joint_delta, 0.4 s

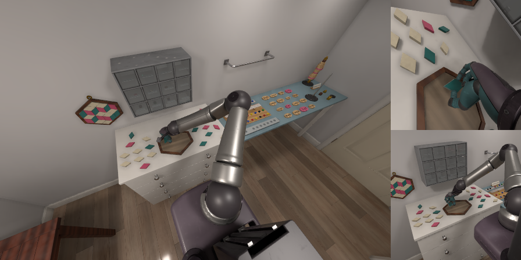R joints 39 68 57 106 62 -29 -113, 570 88 44, -1 -1 -100, 92 39 -1, 17, tips 17 24 107, 17 68 108, 6 44 67, -10 41 60, -22 40 54. Torso joints 766. Base. Camera 12 122 796, 57 -26 -78, -42 -91 0

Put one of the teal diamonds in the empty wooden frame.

R451515482458525538439485t500502499i501496499m500500500r500500500l500500500 B500500500
